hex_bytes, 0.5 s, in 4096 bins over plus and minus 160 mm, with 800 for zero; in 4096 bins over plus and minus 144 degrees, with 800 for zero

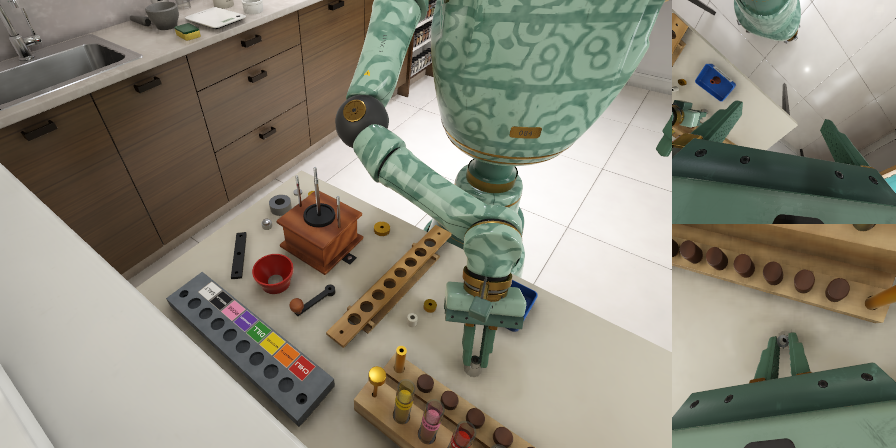R 201 624 326, -5 90 -43, -98 3 17, 15. L 519 347 492, 1 100 0, 99 -1 -13, 110. Base. Camera 654, -3 70 72, 100 4 0

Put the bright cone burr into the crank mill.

81796752A77979F949FFF800800800800800800000800800800
